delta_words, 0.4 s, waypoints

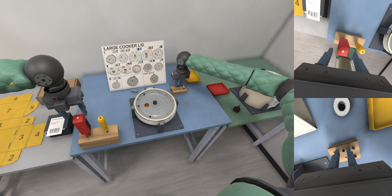R 221 646 703, 0 100 0, 99 0 15, 23. L -283 439 308, 0 100 0, 97 0 22, 62. Base. Head -10 48. Camera 690, 0 74 67, 100 0 0

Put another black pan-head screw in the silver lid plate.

R down 4 close 23 L right 0 B500500500
